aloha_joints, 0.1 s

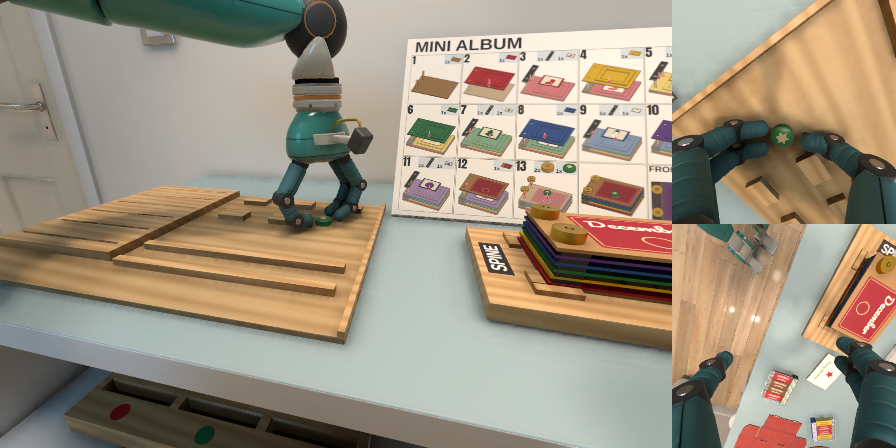R joints 106 74 -66 116 106 -95 27, 422 -194 1029, 1 0 -100, 75 66 1, 114, tips 0 -66 146, 12 65 147, -12 65 147. L joints 89 69 -73 96 90 -80 27, 523 264 868, 2 -1 -100, -94 34 -2, 30, tips 0 24 130, 12 -23 131, -12 -23 131. Torso joints 441. Base. Head 30 21. Camera 185 46 1019, 81 47 -36, 50 -87 0
[1.548, 1.200, -1.272, 1.673, 1.562, -1.402, 0.472, 0.24, 0.000, 0.024, 0.130, 0.012, -0.023, 0.131, -0.012, -0.023, 0.131, 1.851, 1.289, -1.155, 2.032, 1.854, -1.664, 0.471, 0.90, 0.000, -0.066, 0.146, 0.012, 0.065, 0.147, -0.012, 0.065, 0.147, 0.441, 0.000, 0.000, 0.000, 0.523, 0.365]

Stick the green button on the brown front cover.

[1.548, 1.200, -1.271, 1.673, 1.563, -1.402, 0.472, 0.22, 0.000, 0.022, 0.130, 0.012, -0.020, 0.131, -0.012, -0.020, 0.131, 1.851, 1.289, -1.155, 2.032, 1.854, -1.664, 0.471, 0.90, 0.000, -0.066, 0.146, 0.012, 0.065, 0.147, -0.012, 0.065, 0.147, 0.441, 0.000, 0.000, 0.000, 0.524, 0.364]
